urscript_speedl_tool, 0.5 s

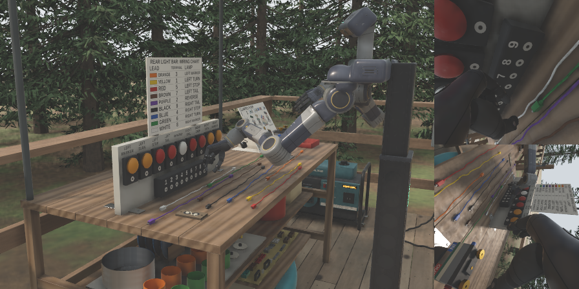R 462 267 2251, -63 71 32, -46 0 -89, 96, tips 15 -12 123, 21 106 124, 4 106 125, -13 107 122, -28 104 102. L -27 477 1781, -27 81 -53, 89 0 -45, 13, tips 15 -27 124, 15 -67 125, 6 -44 74, -10 -40 66, -21 -39 60. Base. Camera 556, 0 20 98, 100 0 0

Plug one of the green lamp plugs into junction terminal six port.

speedl(in_tool([0.000, 0.000, 0.000, 0.00, 0.00, 0.00]), a=5) # right
rq_move(0) # right
set_thumb([0.000, 0.000, 0.000]) # right
set_index([0.000, 0.000, 0.000]) # right
set_middle([0.000, 0.000, 0.000]) # right
set_ring([0.000, 0.000, 0.000]) # right
set_little([0.000, 0.000, 0.000]) # right
speedl(in_tool([0.047, -0.001, 0.064, 0.04, -0.49, 0.03]), a=5) # left
rq_move(240) # left
set_thumb([0.000, -0.006, -0.001]) # left
set_index([-0.001, 0.006, -0.001]) # left
set_middle([0.000, 0.000, -0.001]) # left
set_ring([0.000, -0.001, -0.001]) # left
set_little([0.000, 0.000, 0.000]) # left
set_base([0.000, 0.000, 0.000])
